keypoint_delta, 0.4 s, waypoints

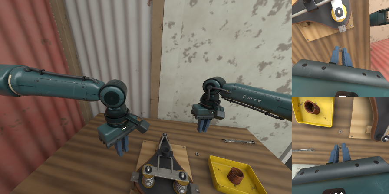R 257 320 368, 1 100 1, -100 1 -7, 12. L -80 303 247, 0 100 1, -65 1 -76, 12. Base. Camera 468, 0 40 92, 100 0 0

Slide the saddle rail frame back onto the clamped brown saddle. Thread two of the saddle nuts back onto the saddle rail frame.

R389495510486500504513500493 L579491463509500507488500493 B500500500
